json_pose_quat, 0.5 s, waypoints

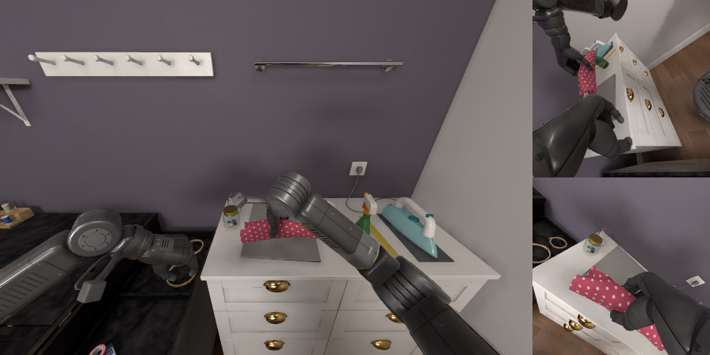R 505 0 440, 0 0 -100, 99 11 0, 25, tips 18 32 125, 21 72 126, 4 71 125, -13 68 122, -28 75 109. L 384 234 393, 16 5 -99, -32 95 0, 17, tips 15 -24 124, 15 -69 125, 6 -43 74, -10 -40 66, -22 -40 60. Base. Camera 95 6 821, 89 4 -45, 4 -100 0
{"right": {"position": [0.505, 0.000, 0.440], "rotation": [0.000, 0.669, 0.744, 0.003], "gripper": 0.025, "thumb": [0.018, 0.032, 0.125], "index": [0.021, 0.072, 0.126], "middle": [0.004, 0.071, 0.125], "ring": [-0.013, 0.068, 0.122], "little": [-0.028, 0.075, 0.109]}, "left": {"position": [0.384, 0.234, 0.393], "rotation": [0.085, -0.162, 0.983, 0.013], "gripper": 0.017, "thumb": [0.015, -0.024, 0.124], "index": [0.015, -0.069, 0.125], "middle": [0.006, -0.043, 0.074], "ring": [-0.010, -0.040, 0.066], "little": [-0.022, -0.040, 0.060]}, "base": [0.000, 0.000, 0.000]}

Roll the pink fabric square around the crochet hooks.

{"right": {"position": [0.504, 0.001, 0.440], "gripper": 0.024, "thumb": [0.018, 0.033, 0.125], "index": [0.021, 0.072, 0.125], "middle": [0.004, 0.071, 0.126], "ring": [-0.013, 0.067, 0.122], "little": [-0.027, 0.076, 0.110]}, "left": {"position": [0.383, 0.234, 0.393], "middle": [0.006, -0.043, 0.073], "little": [-0.021, -0.039, 0.059]}, "base": [0.006, 0.001, 0.000]}
